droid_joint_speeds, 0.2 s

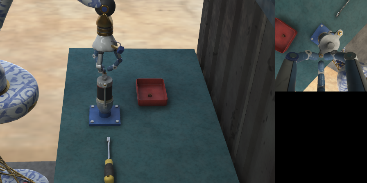R joints -45 21 -24 100 2 60 168, 477 165 189, 5 -11 -99, -84 -55 2, 15, tips 0 -16 133, 14 8 133, -13 8 132. Torso joints 524. Base. Camera 1089 -1169 1113, -28 77 -57, 93 36 4

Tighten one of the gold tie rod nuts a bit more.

[0.00, -0.05, 0.00, -0.04, -0.02, 0.09, -0.03, 0.89, 0.000, 0.000, 0.000, 0.000, 0.000, 0.000, 0.000, 0.000, 0.000, 0.000, 0.000, 0.000, 0.00]
